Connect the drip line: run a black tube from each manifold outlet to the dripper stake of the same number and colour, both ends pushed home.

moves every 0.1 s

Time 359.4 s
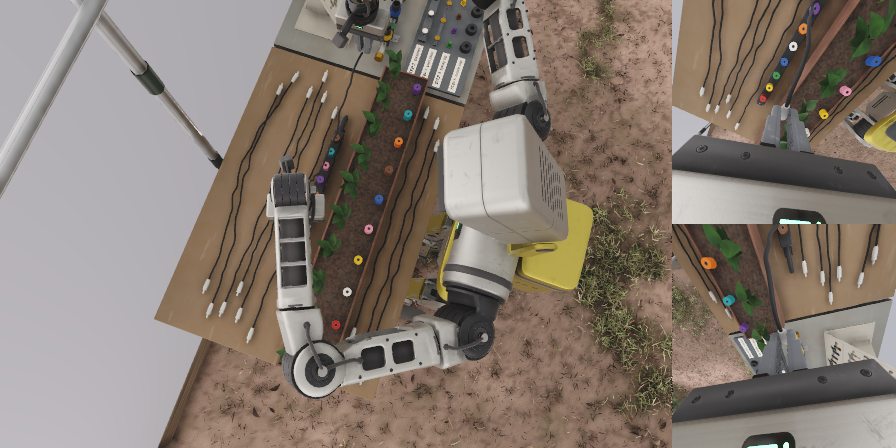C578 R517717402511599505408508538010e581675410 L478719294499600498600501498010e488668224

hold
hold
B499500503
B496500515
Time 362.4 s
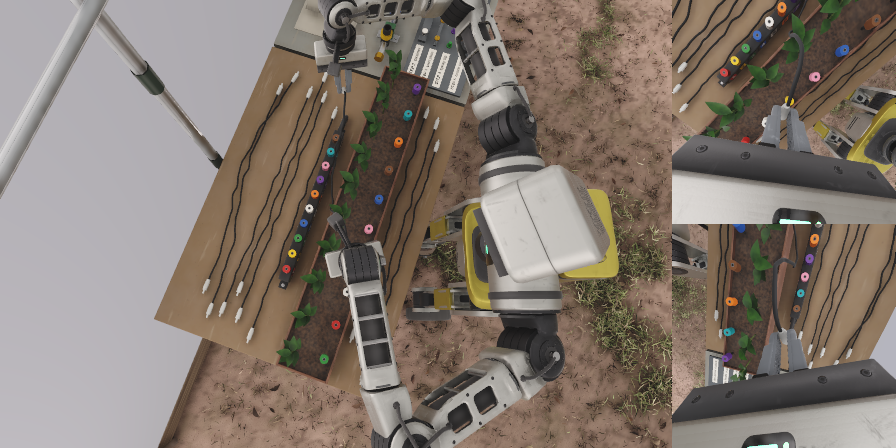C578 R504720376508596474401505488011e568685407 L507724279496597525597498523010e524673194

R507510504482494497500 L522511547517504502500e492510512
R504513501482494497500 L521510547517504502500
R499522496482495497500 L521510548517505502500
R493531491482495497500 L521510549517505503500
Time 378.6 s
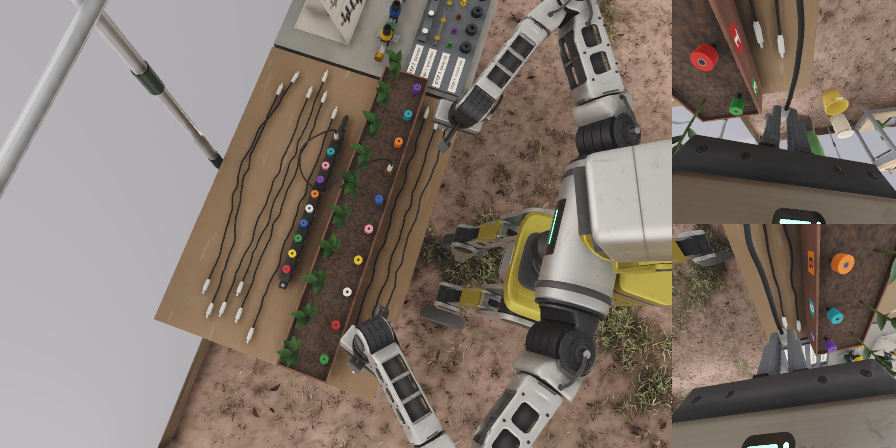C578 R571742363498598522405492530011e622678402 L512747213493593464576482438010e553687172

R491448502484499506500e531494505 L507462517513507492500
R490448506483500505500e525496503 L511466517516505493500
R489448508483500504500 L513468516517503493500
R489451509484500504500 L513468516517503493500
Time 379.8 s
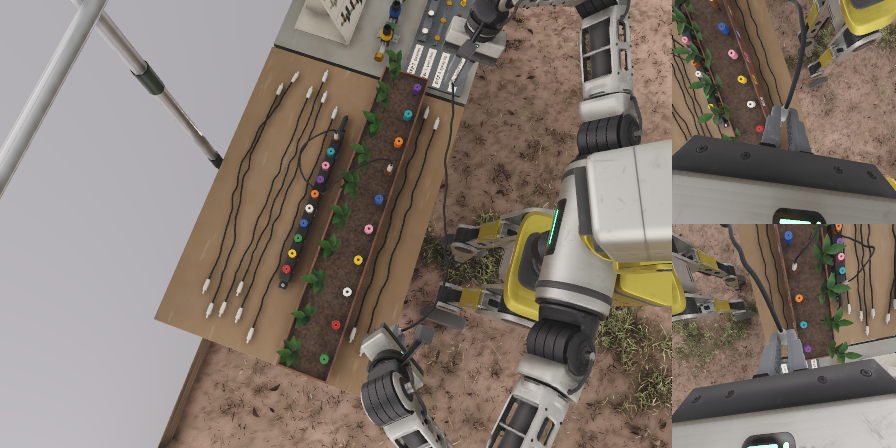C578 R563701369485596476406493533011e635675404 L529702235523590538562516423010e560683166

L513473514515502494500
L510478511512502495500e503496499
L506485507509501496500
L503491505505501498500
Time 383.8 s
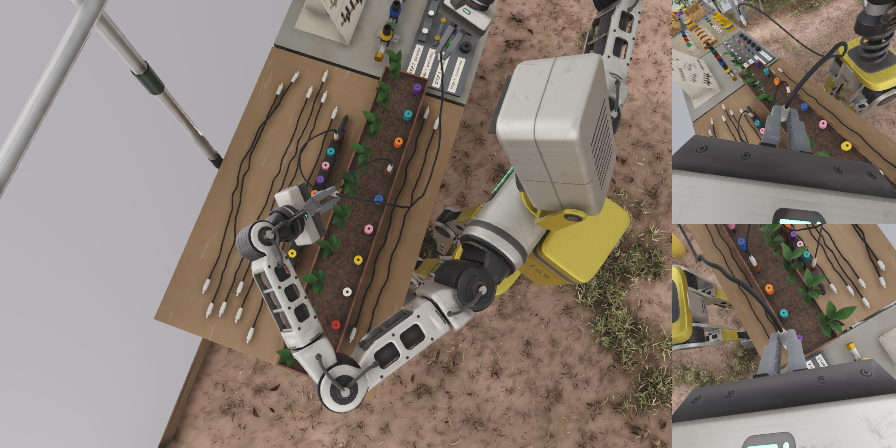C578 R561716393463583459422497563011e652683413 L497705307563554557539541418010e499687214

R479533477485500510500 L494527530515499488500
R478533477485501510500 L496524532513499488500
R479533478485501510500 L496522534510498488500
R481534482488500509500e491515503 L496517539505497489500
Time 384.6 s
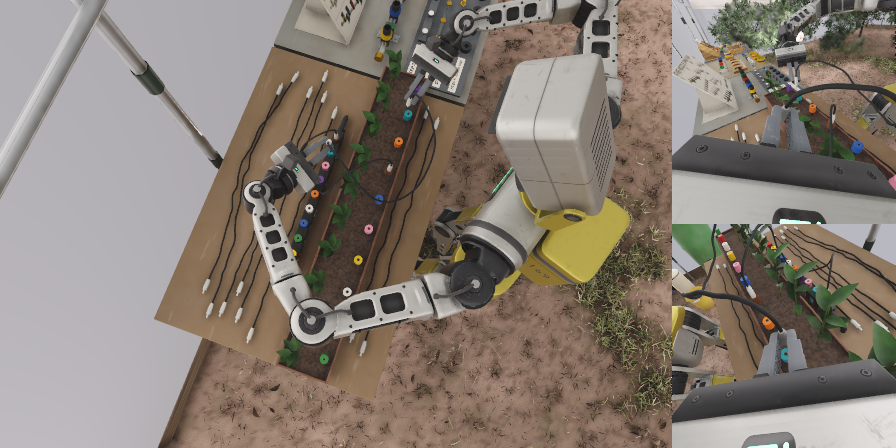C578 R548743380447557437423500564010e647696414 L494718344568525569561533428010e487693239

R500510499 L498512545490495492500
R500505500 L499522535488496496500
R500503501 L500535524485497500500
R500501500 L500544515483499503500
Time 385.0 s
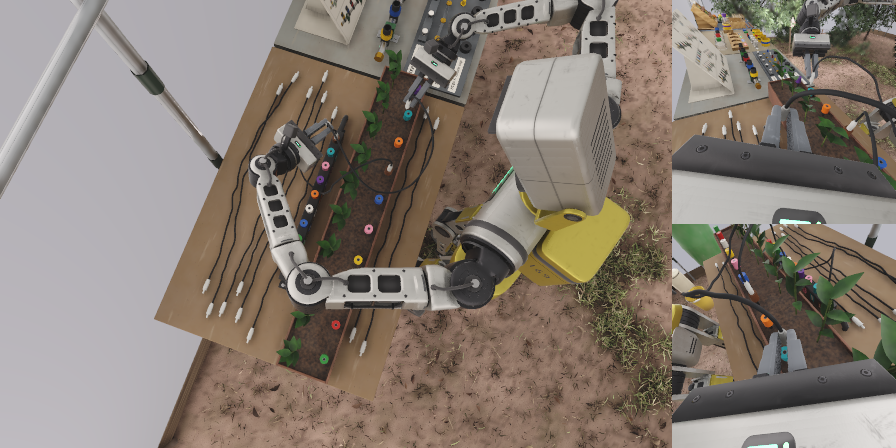C578 R548745380447557437423500564010e647697415 L494731358566535566566515426010e485694255

L501550509482500505500
L501551506484501505500e502501527
L500549505486501505500
L500542504490500504500
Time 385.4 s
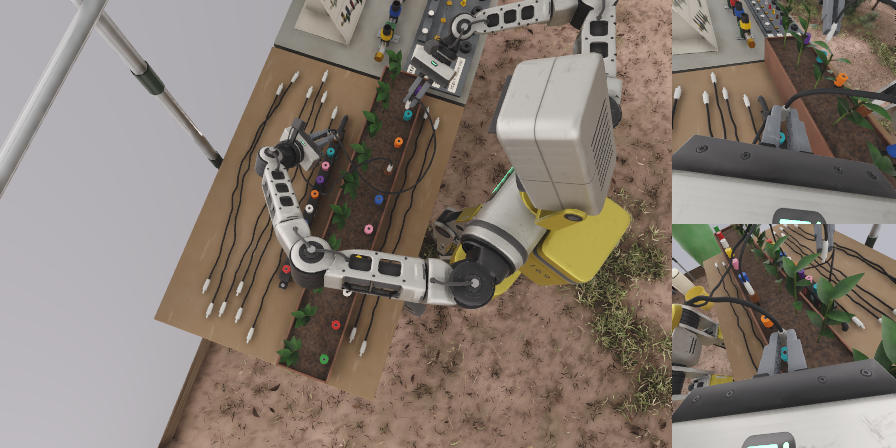C578 R548745380447558437423500564010e647697415 L494753361564554555564502423010e486696268

L500533502494500502500
L500522500497500501500
L500513500
L500507500
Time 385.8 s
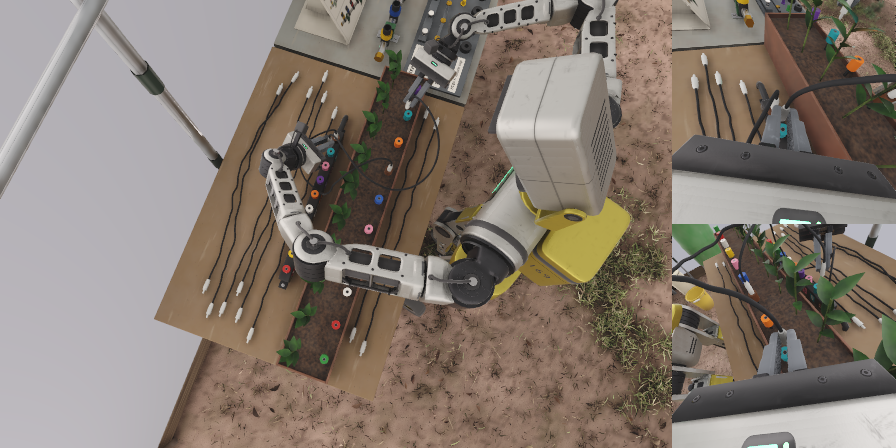C578 R548745380447558437423500564010e647697415 L494762361563557553564500423010e487700272

hold
hold
L500500500
hold
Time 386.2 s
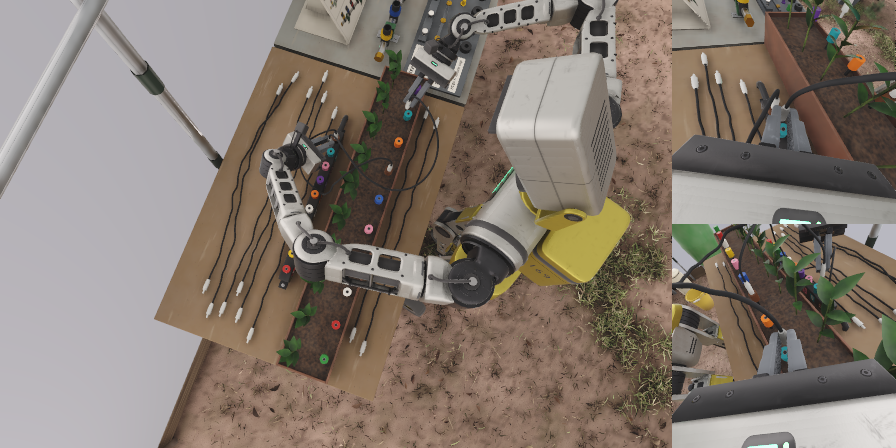C578 R548745380447557437423500564010e647697415 L494762361563557553564500423010e487701272

hold
hold
hold
R503507500500500501500 L501507496
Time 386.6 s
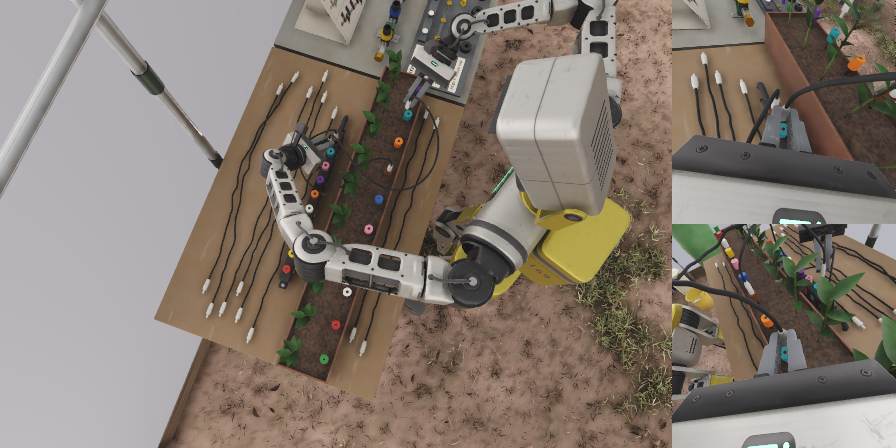C578 R548746380447557437423500564010e647697415 L494762361563557553564500423010e487701272

R507514499499500501500 L501514493501500499500
R506514499 L501514494
R503511499 L500510496501500500500
R501510500 L500510498
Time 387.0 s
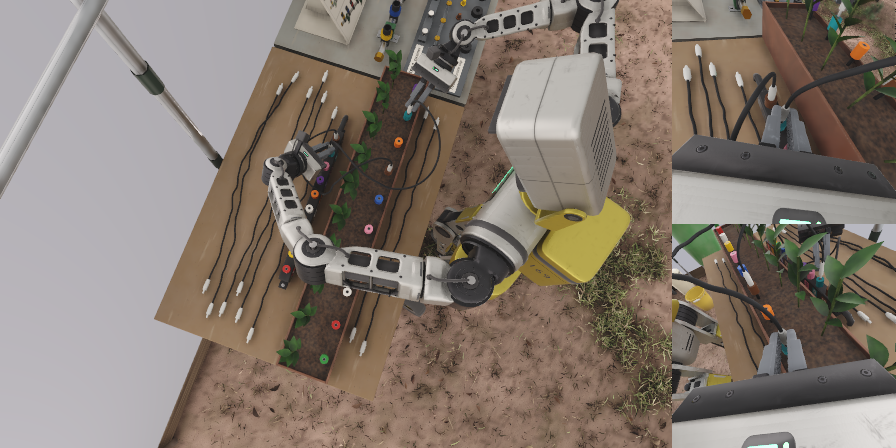C578 R550751379447556437423500564010e648699414 L495768358563556554564501423010e487704270

R501511500 L500511500
R500515500502500499500 L501516500498500502500
R500522500504500497500 L500524500496500504500
R500522501503500496500 L499525500
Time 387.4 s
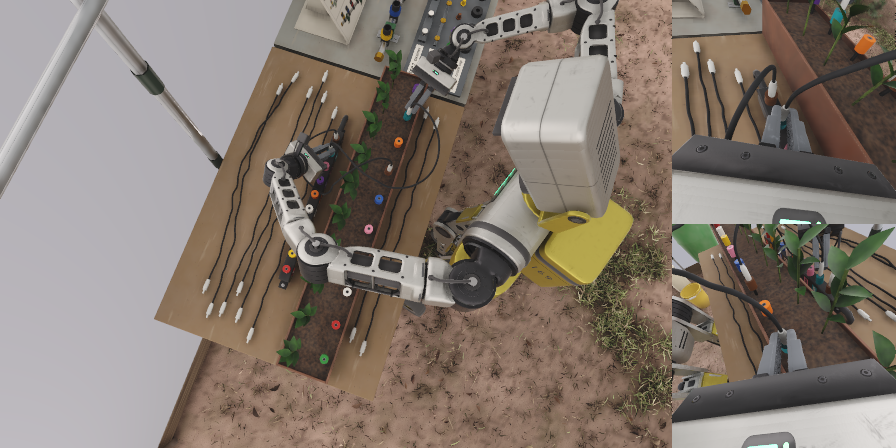C578 R550754379446558438424497564010e647700414 L495770358563556554564502423010e488706272

R500522501502500495500 L499526500496500503500
R500519501 L499526499
hold
hold
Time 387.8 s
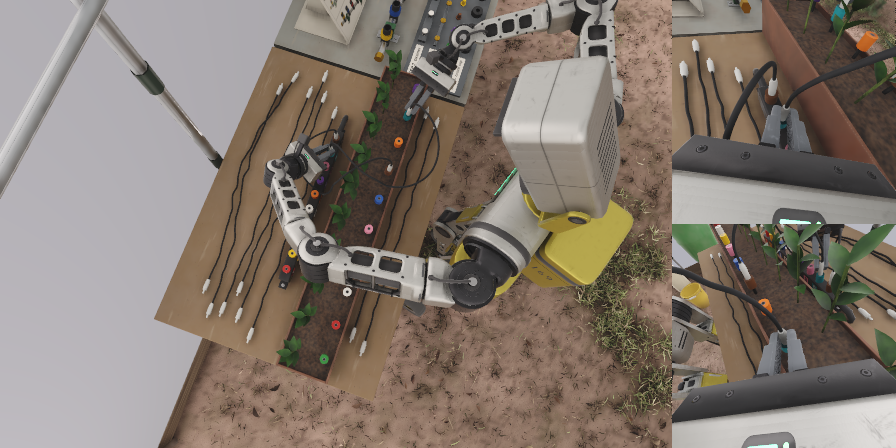C578 R550754379446557438423498564011e647701414 L495771358562556554564502423011e488707272

R500517501 L499520499
R500509501500500498500 L500510499497499501500
R500500500498500499500 L500499500499500499500e498495498
R500498500499500499500 L500497500499500499500e499493498
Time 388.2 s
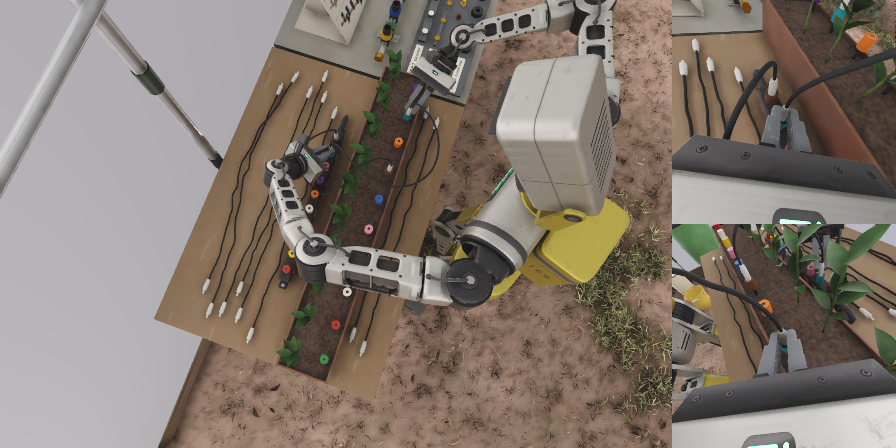C578 R550754379447556437423500564011e648701414 L495771358563556554564501423010e488706271

hold
hold
L500499500500500500500
hold
hold
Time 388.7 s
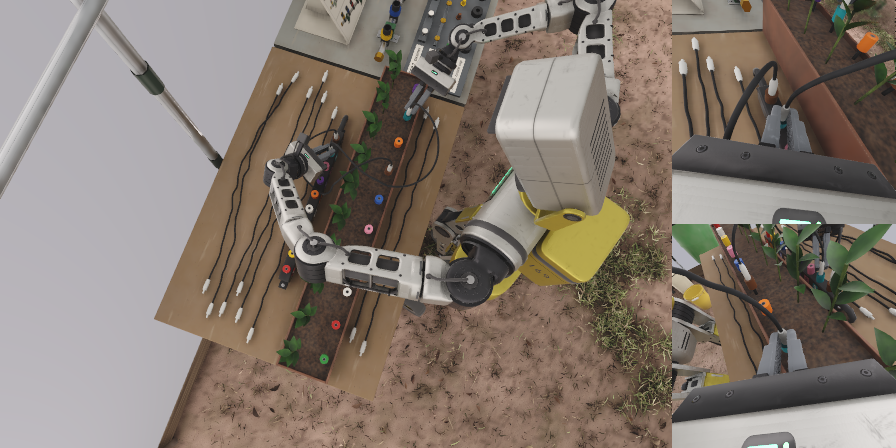C578 R550754379447557437423500564011e648701414 L495771358563557554565501424010e488706271

hold
R500497500499500501514 L500500499500500500513
hold
L500500499
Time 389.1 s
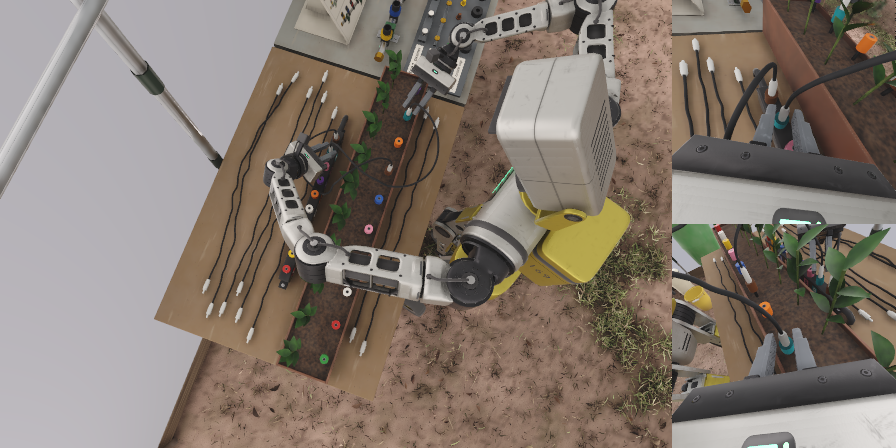C578 R550753379446556437423499564025e648701414 L495770358562557554565501424023e488705271

hold
hold
hold
hold
R501499501 L499497499
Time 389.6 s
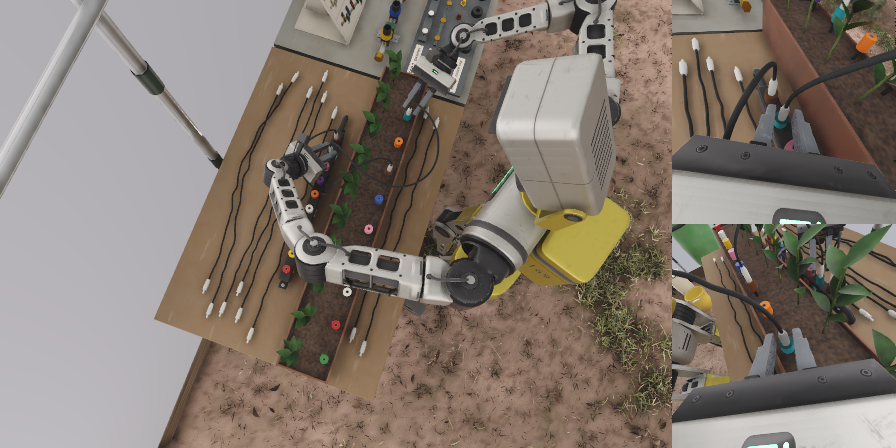C578 R550753380447556437423500564025e648701414 L495771358563557554565501424023e488706271

R503495503 L498493498501500499500
R505487506501500499500 L495487495
R507480508503499499500 L493482492499500501500
R509472511505499497500 L491473490497500503500
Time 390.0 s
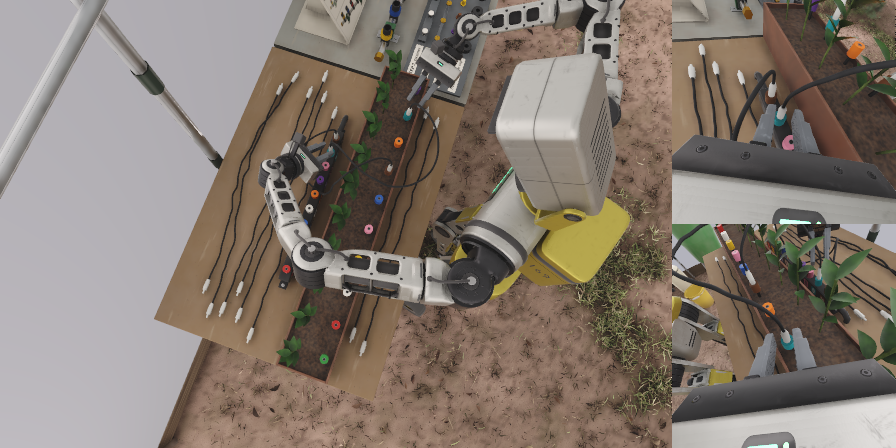C578 R553747382448559438423499564025e651699414 L492764355562557553565501424023e487702268

R509465513508499495500 L491466488495499505500
R509458514512499493500 L491459486492499508500
R509455515515499491500 L492455485490499510500
R511458517516499491500 L493453485490498511500e505452487
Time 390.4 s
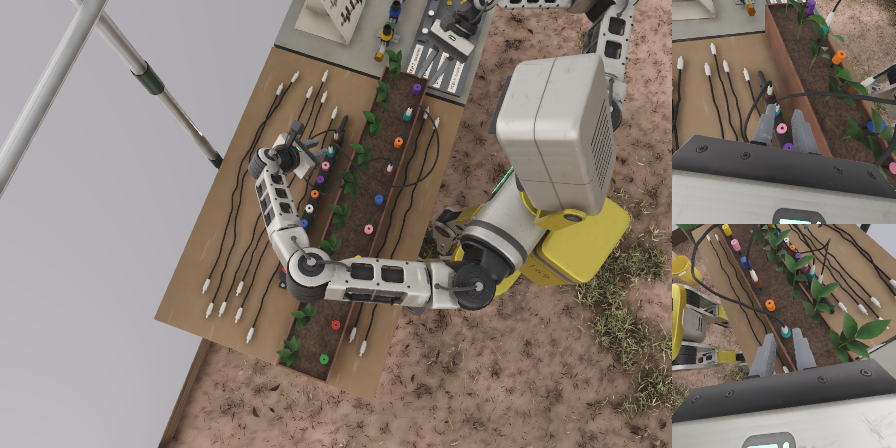C578 R557728389456575450422496562025e653691413 L488745349553571547566500425023e486686261

R513463519516499491500 L494453485489498511500
R517473524516499490500 L494452485489499511500
R521485528516500489500e500485498 L493452485489499511500e510467494
R525495532515500489500 L492457482489499511500e510473493
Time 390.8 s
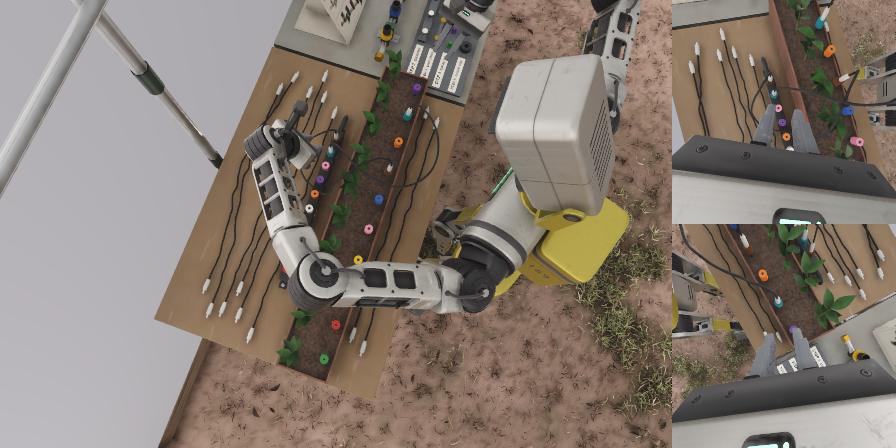C578 R565718400469591471421493561025e652684413 L485724342538586535568500427023e490668257

R527500535515500490500 L492463477489499511500
R526502534515500490500 L490474469489500511500e508484485
R524502530513500491500 L488484462489501511500e505493479
R517502522510500493500 L486491456490501511500e505496475
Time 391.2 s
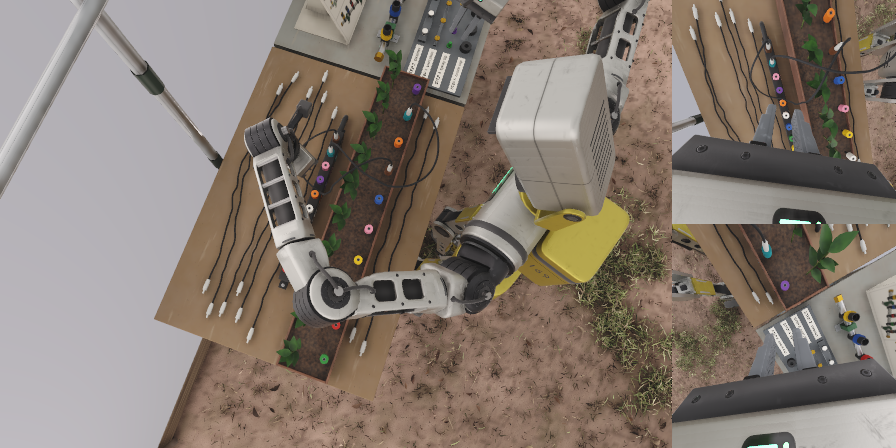C578 R576718414483598490420492559025e655683412 L480713328522595520568500427023e493661250

R511502515507500495500 L486494453490501511500e504501472
R506501508 L487497455490501511500
L488498460491502510500
L491498470493502507500
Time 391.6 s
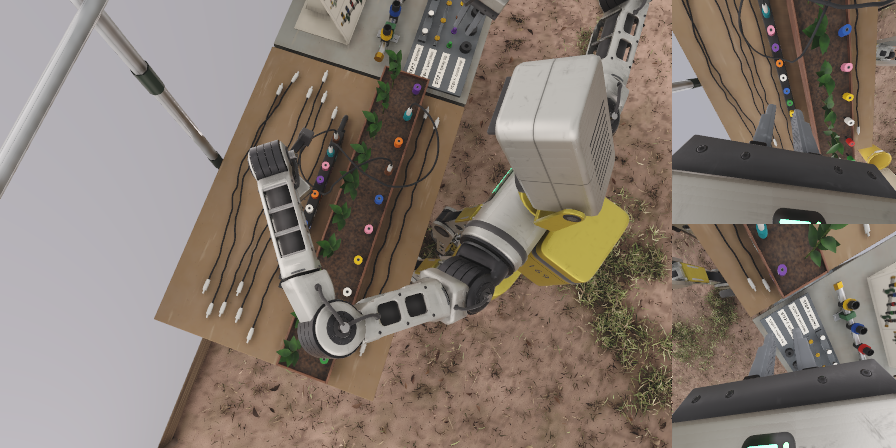C578 R579719417486599494419492559025e656683411 L475712309507600507567501426023e496661238

L494499480495501504500
R500500500 L497500490497500502500
R500500500 L499500497499500501500
hold
hold
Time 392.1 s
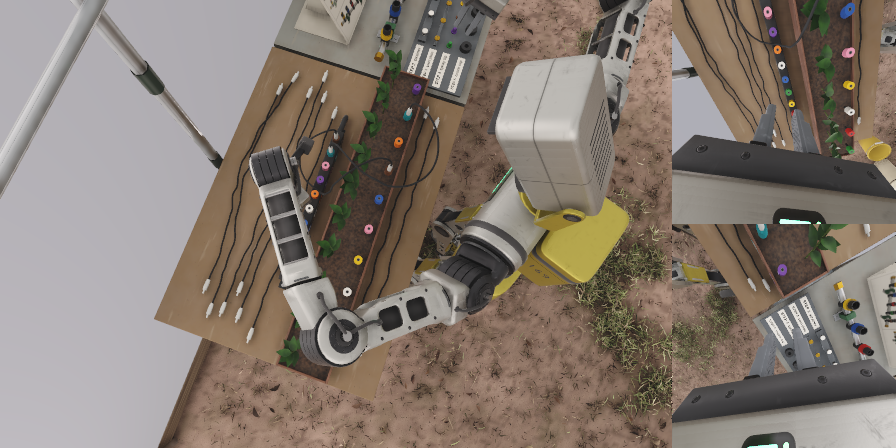C578 R579719417486599494419492559025e656683411 L474712305504600504567500425023e496662235

B498500503
B489500513
B474499529
R501498498501499500500 L502499497 B460498545
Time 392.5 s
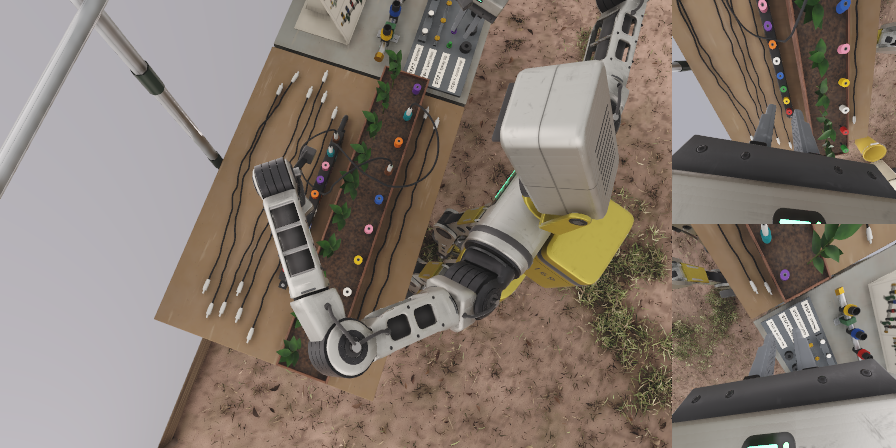C578 R577719413486599493417492555025e655683410 L477712297504600503570500428023e503662228

R501498497 L503498496 B450498556
L501499498 B444497562
B443497564
B447497561
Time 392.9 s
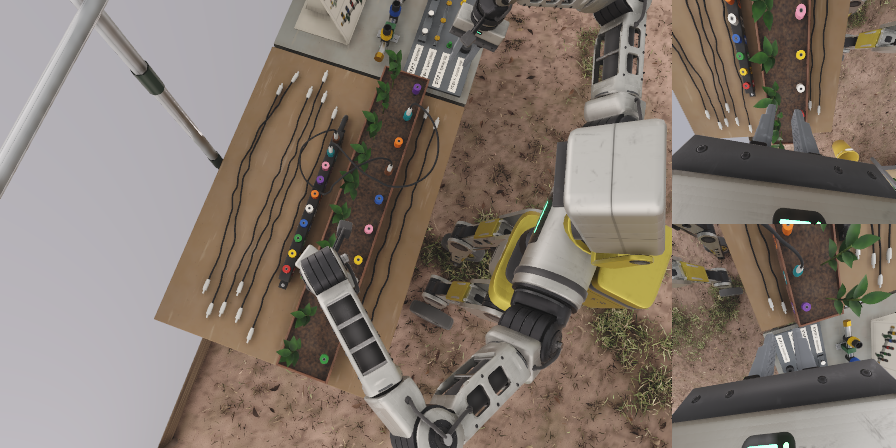C578 R574719392488599492408492538025e651683404 L498712258503600505582500442023e536662196

B455498552
B466498538
B481499522
R499501502
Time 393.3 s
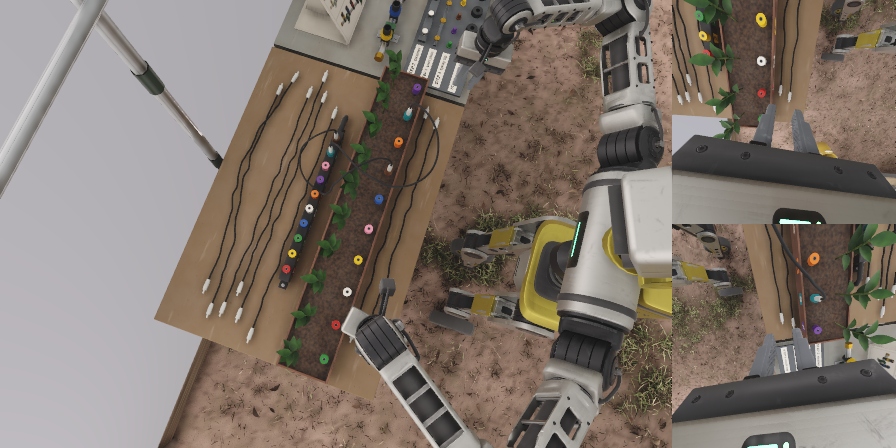C578 R576718377488599490404491526025e649683399 L516711236502600505588501453023e561662179

R499501502 L497501503
L498501502
R501500500
hold
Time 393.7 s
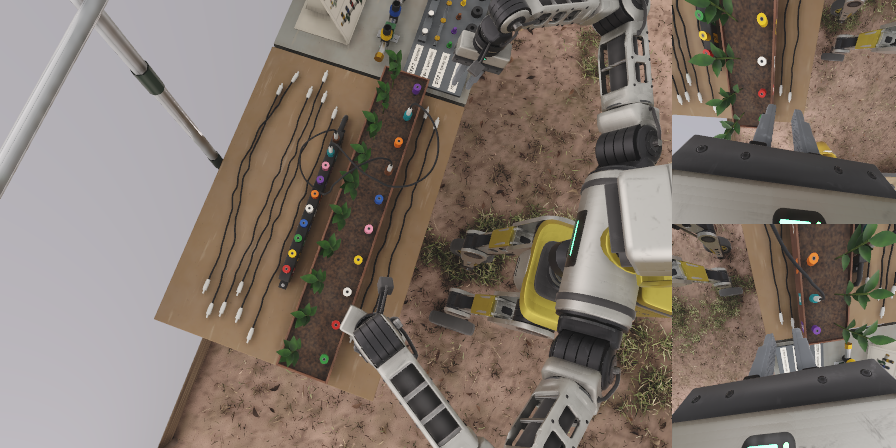C578 R575719378489599490404492527025e649683399 L515712237502600505588500453023e560662179

R500500500500501500500
hold
hold
R501501504502500499500 L501506496498500502500
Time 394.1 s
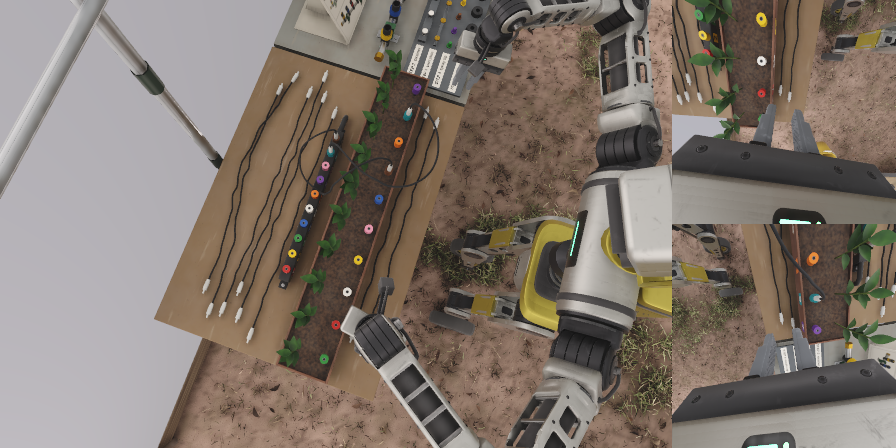C578 R575719378488599490404492527025e649683399 L515712237502600505588500453023e560662179

R501503508505500498500 L501513490496501503500e501509492
R502512510509499496500 L501524483493502506500e502516487
R502522510512499495500 L501534478491503508500e503518485
R502534508515499495500 L500541476489504509500e503521485
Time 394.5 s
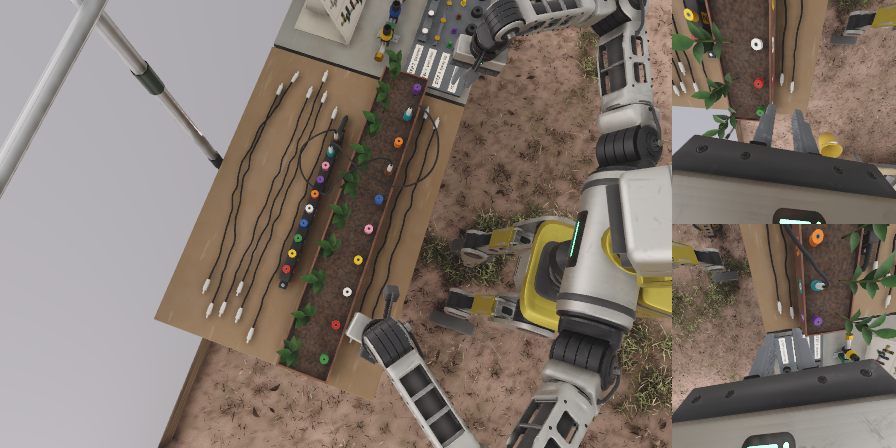C578 R576724382494600503404493526025e648683399 L516722230493600495587503450023e561667174

R502544506517499494500 L499545476488504510500e500526488
R502549504518498494500 L499549480488503509500e497526492
R501550502518498495500 L499551484487502508500e492522500
R501552502517498495500 L500552489486500507500e486519509
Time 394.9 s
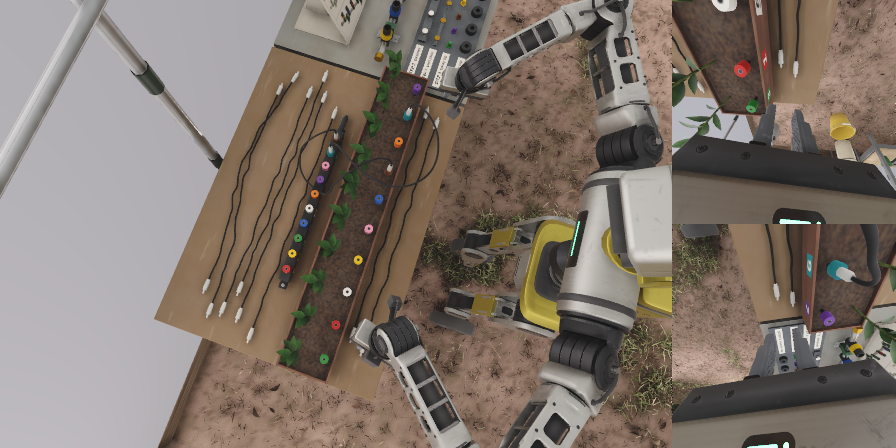C578 R577745384502596529403496522025e640686399 L515743221480595477584505445023e560678171

R501552502517498494500 L501552492485498507500e481521516
R501550502516498495500 L502552494486496506500e478522522
R501547502514498496500 L502550496487496505500e478524525
R501541501510498497500 L502544497490498504500e483525521
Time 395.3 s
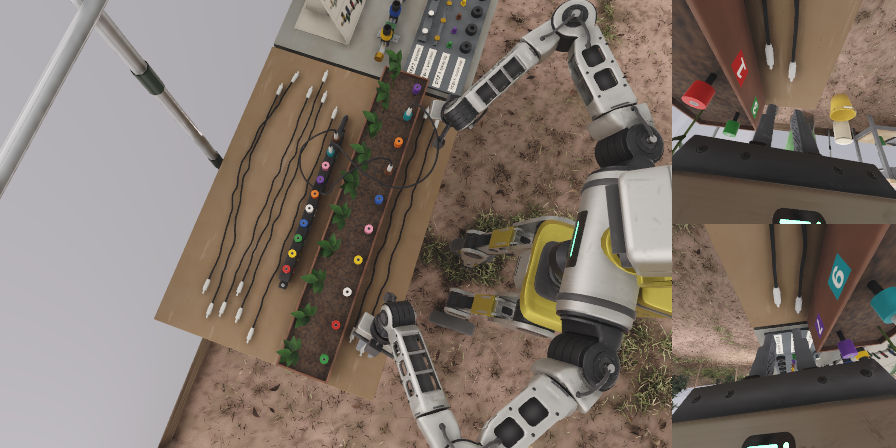C578 R577767385509585551402499518025e626693396 L516766218473586456586501449023e551688180

R501533501506499498500 L501536498494499503500e488523517
R500522500503500499500 L500525498497499502500
R500514500 L501516499
R500507500 L500508500
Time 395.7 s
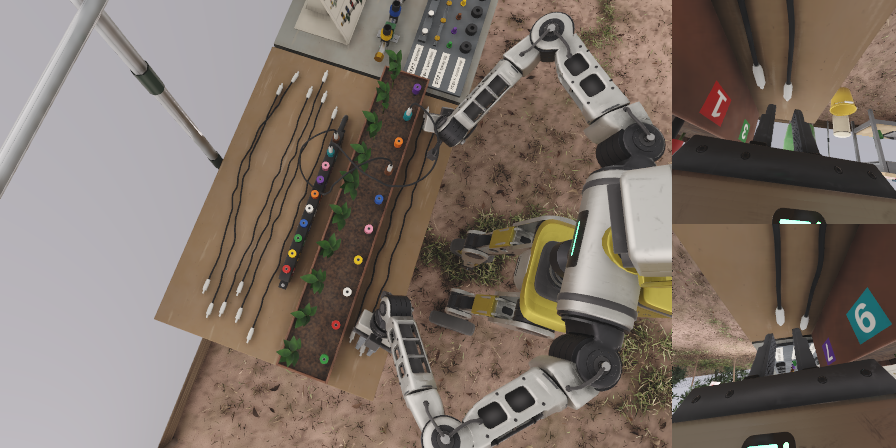C578 R577778385510582557402500517025e620697394 L516778217471582450587500450023e547695185

R501503500 L500503500
hold
hold
hold
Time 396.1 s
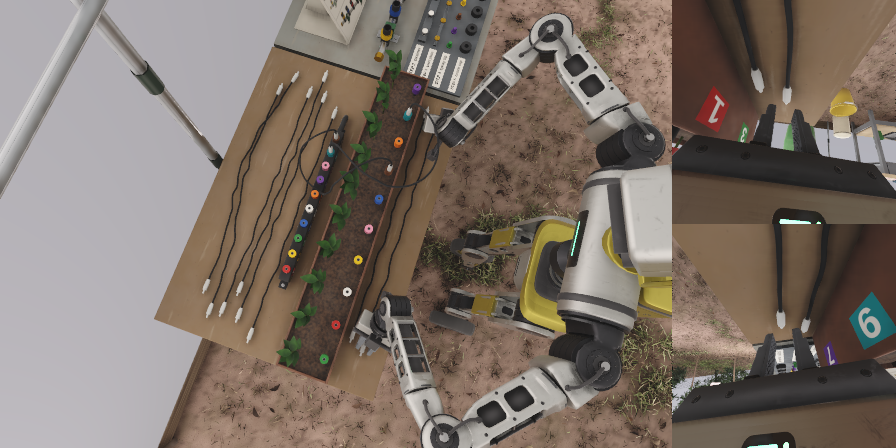C578 R577779385510582556402500518025e620698394 L516779217471582451586500450023e547695186

hold
hold
R500502500500500500503 L500502500500500500503
R500505500 L500505500
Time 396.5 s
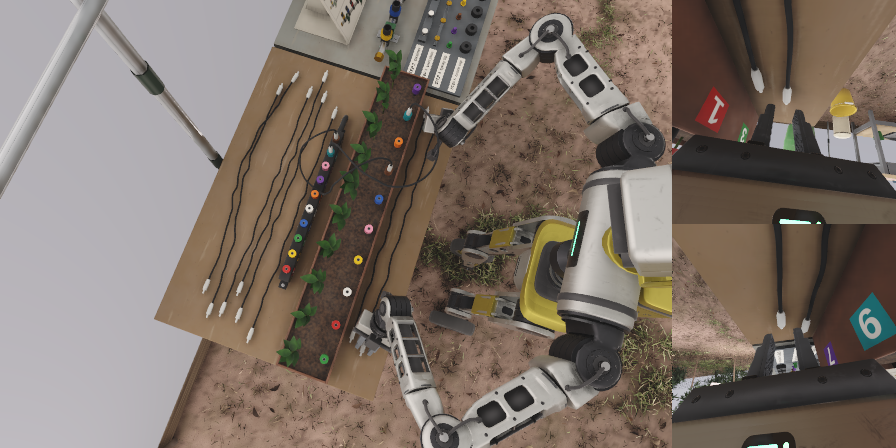C578 R577780385510582556402500518028e620698394 L516780217471582451586500450026e547695186

R500508500 L500509500
R499511500 L500512500
R499513500 L500513501
R500512500 L499512501
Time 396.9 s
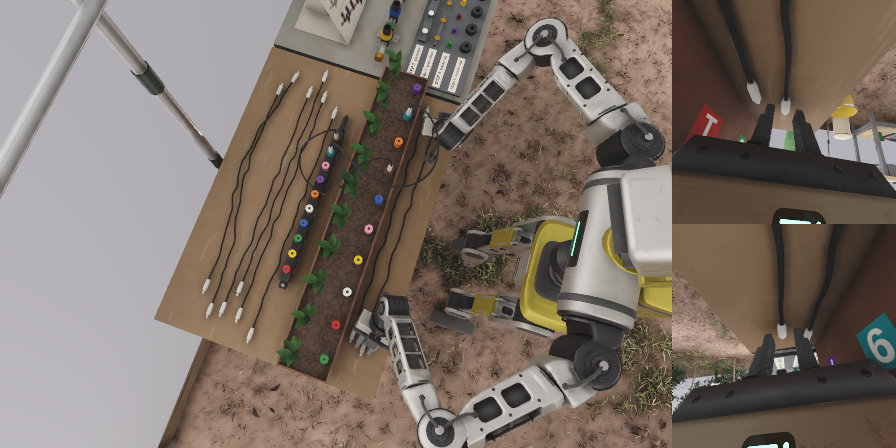C578 R577785385510582556402500518028e619700393 L516785218471582451587500450026e547698187

R500509500 L500509500
R500506500 L500506500
R500503500
hold
hold
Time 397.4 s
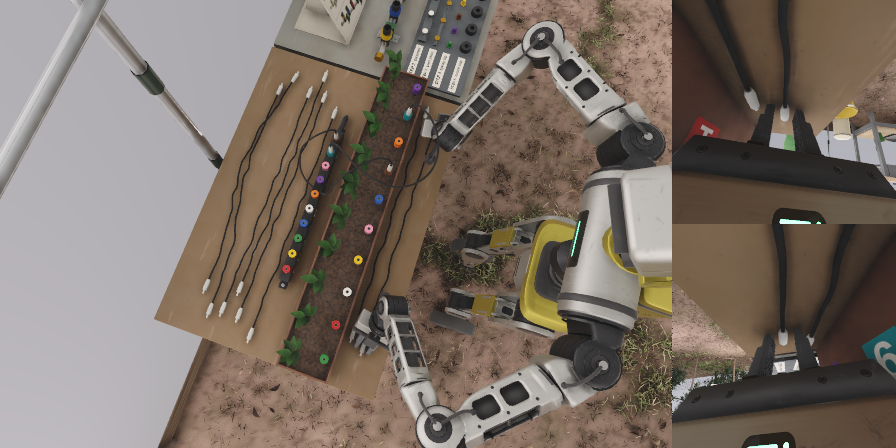C578 R577787385510582556402500518027e618702392 L516787217471582450587500450027e546699188

R500501500500500500473 L500501500500500499473
hold
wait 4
R500500500 L500500500
L500499500
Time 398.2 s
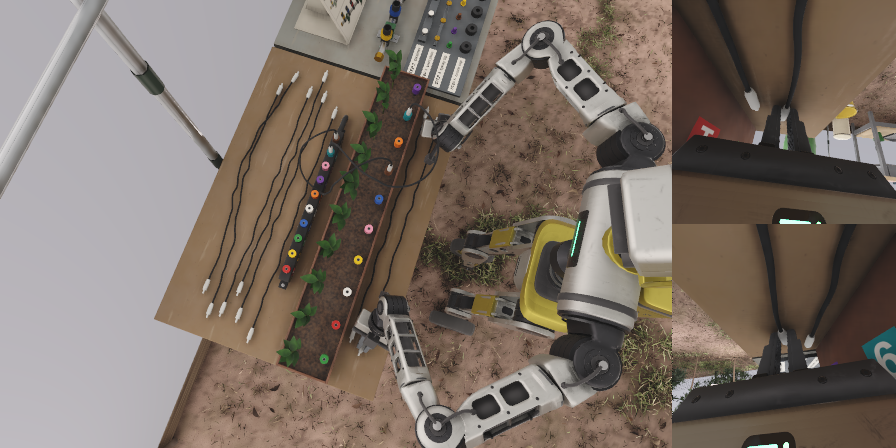C578 R577787385510582557402500518011e618702392 L516787218472582450587500450011e546699188

R500496500 L501495500
R501491500 L503489500
R507485498 L508482500
R515480495 L515476500
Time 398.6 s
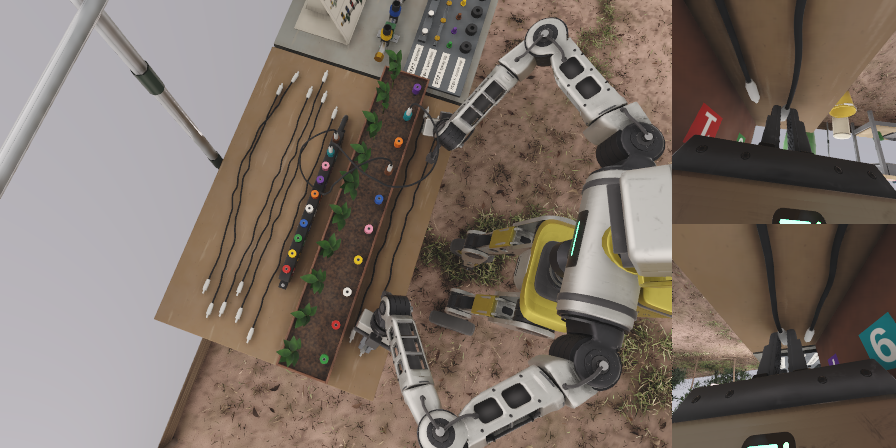C578 R579783385510582556402500517011e620700393 L518782218472582451586500450011e547697186

R522475492 L521471502500499500500
R529474490 L524466503502498500500
R529471490499498499500 L521461506504498499500
R523466491497497498500 L513457510507497498500e510481487
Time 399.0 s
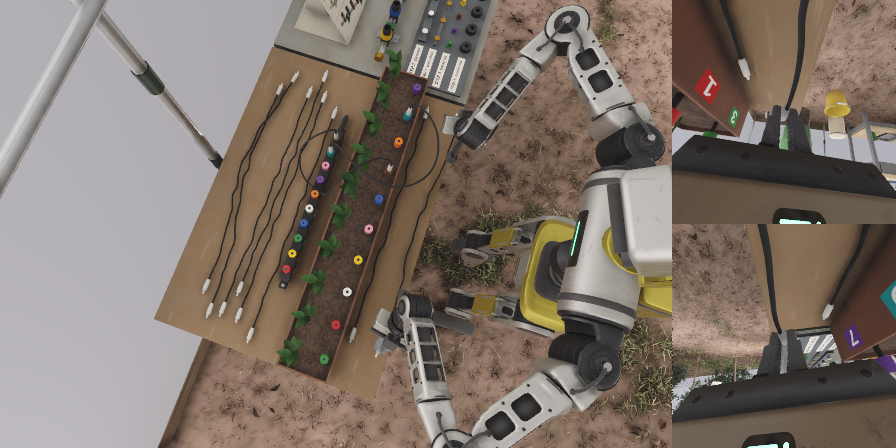C578 R590771381509582556401500516011e630695397 L527767219473584453587501451011e551691180

R514460493494495497500 L506454513510496497500e511479488
R506455496491492496500 L501451515511495497500
R500451498489491496500 L499449517512496497500
R497449499489491496500e524482502 L499449518514497498500
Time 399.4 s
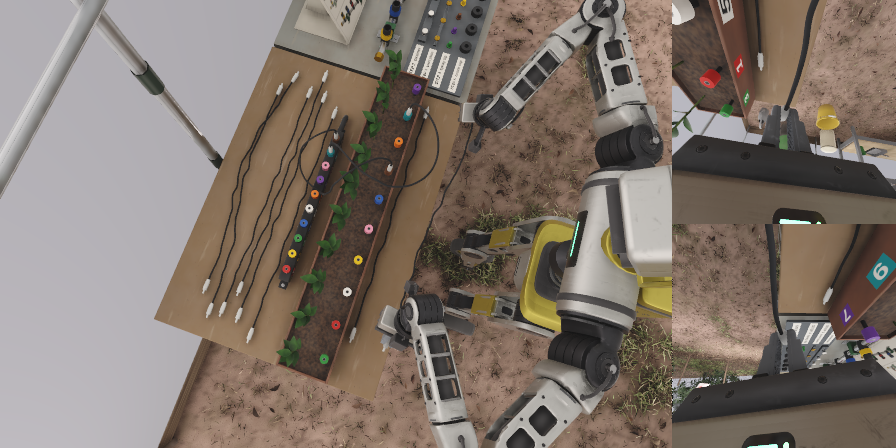C578 R594752378507589546400506505011e643689400 L529746226479592467590505457011e555683175

R494449499488490496500e518482500 L502450518515498499500
R492450498488490497500 L504451517515499500500
R489451496487492498500 L505451518515500501500
R484453493486494500500 L506451518515500502500
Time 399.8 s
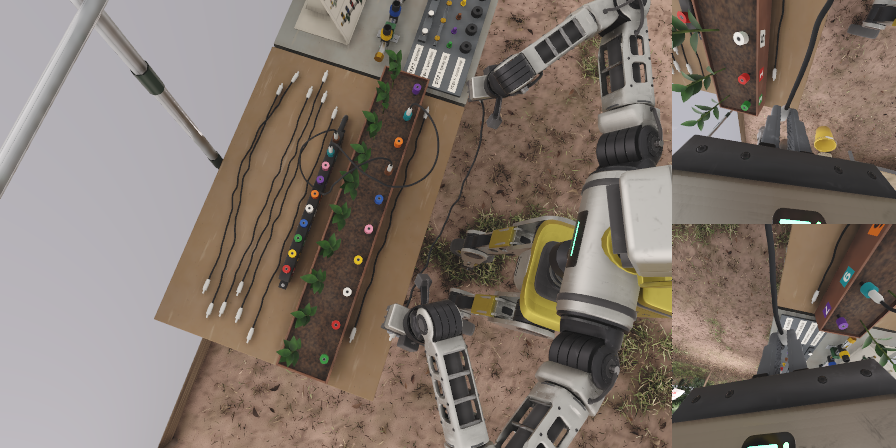C578 R590729377506595529401509489011e648682399 L530723234479597488591515461011e560678171

R479456490486495502500 L506453517514500502500
R475458488485496504500 L505457516513500501500
R474460487485497505500 L504466513511501501500e505490499
R476464488486498505500 L502477509508501501500
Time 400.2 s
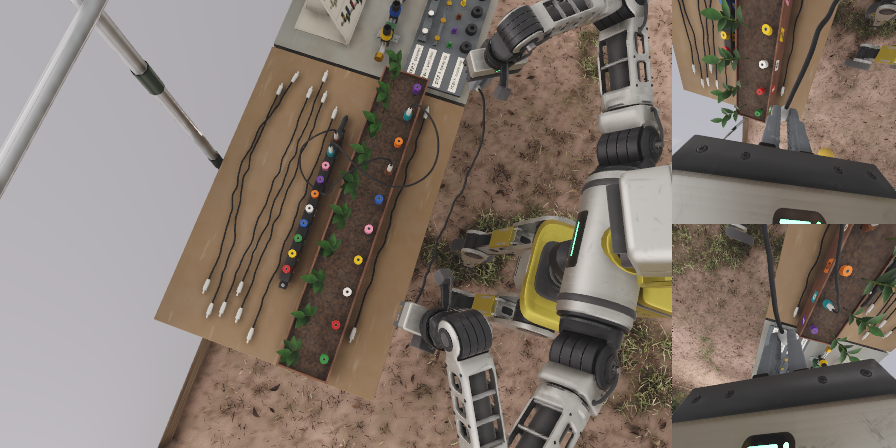C578 R580710372499600507402500481011e643676398 L533704241477597508590524464011e563673170

R481471491489498504500 L501487505504500501500
R487480494492499502500
R492489497495499501500
L500500500
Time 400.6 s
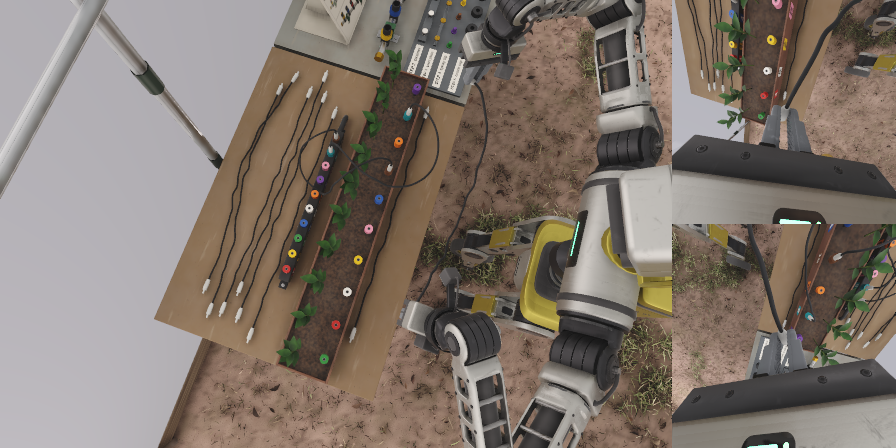C578 R574700369495600494402494479011e639673396 L533701242476596511590526465011e563672170

hold
hold
hold
hold
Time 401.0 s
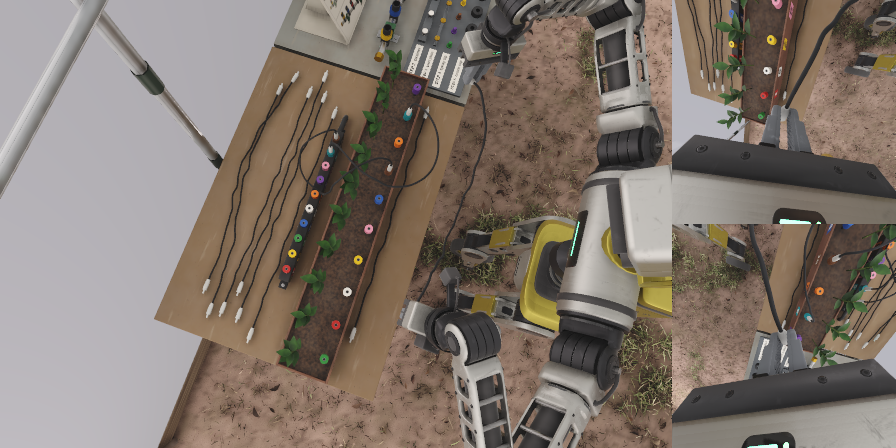C578 R573700369495600493402494479011e639673396 L533701242476596511590526465011e563672170

hold
B501500501
B508500509
B522500524
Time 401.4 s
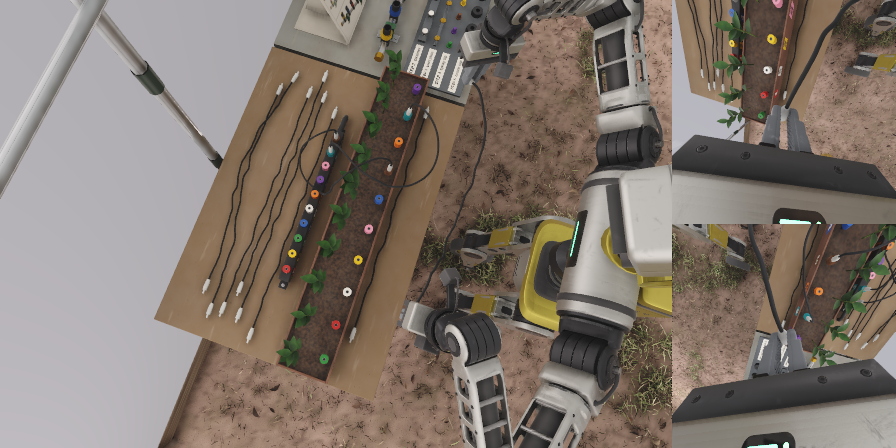C578 R572700369495600493403494478011e636673397 L533701241476596511590526466011e563672170

R497501500 B536501540
L496502499501500499500 B548502553
R497501499 B555503562
B557504565
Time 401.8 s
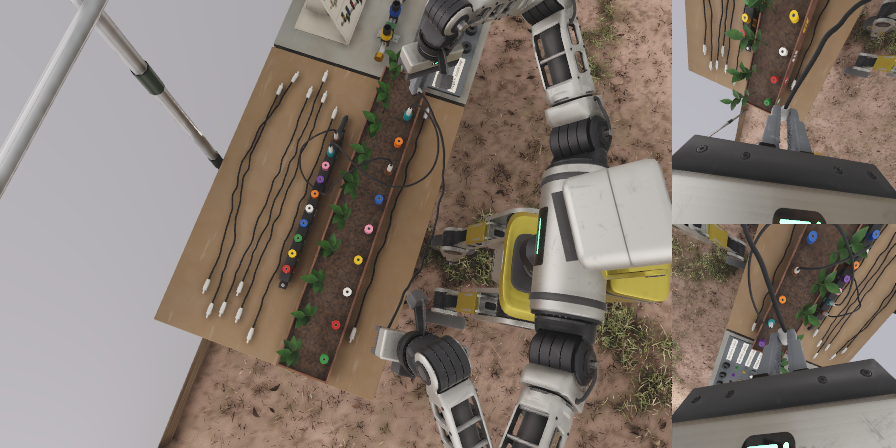C578 R538700362496600493407494464011e598673399 L519701230475596508594526481011e561673163

B554504562
B548503554
B538501543
B524501528
